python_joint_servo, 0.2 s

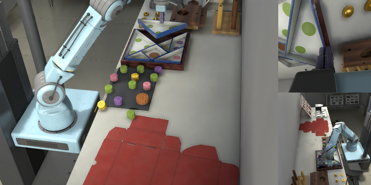R joints -27 38 40 71 -52 94 -141, 446 431 88, 1 1 -100, 6 100 1, 2. Torso joints 290. Camera 694 -1077 942, -19 75 -64, 98 20 -6
arm.servo_j([-0.464, 0.655, 0.695, 1.237, -0.906, 1.649, -2.455])
arm.gripper.move(0.002)
torso.move(0.290)

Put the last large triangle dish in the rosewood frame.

arm.servo_j([-0.462, 0.664, 0.705, 1.272, -0.901, 1.605, -2.461])
arm.gripper.move(0.000)
